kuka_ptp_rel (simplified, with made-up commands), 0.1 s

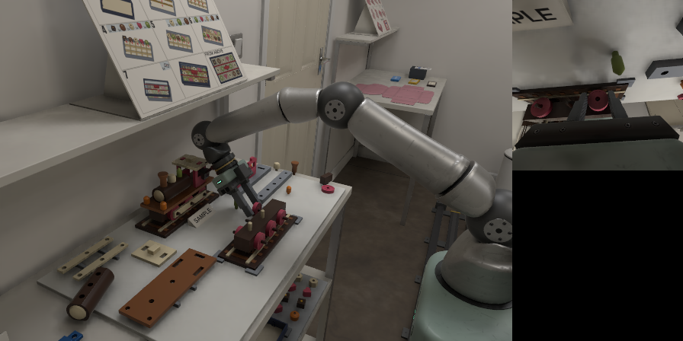R joints 0 58 2 60 -1 102 2, 576 11 48, -64 0 -77, 0 -100 0, 38. Torso joints 455. Base. Camera 165 837 591, 40 -81 -43, -89 -46 4

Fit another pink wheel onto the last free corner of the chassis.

PTP_REL {A1 0.01, A2 -0.77, A3 0.01, A4 1.49, A5 0.02, A6 -0.73, A7 0.02}
GRIP(33.5)
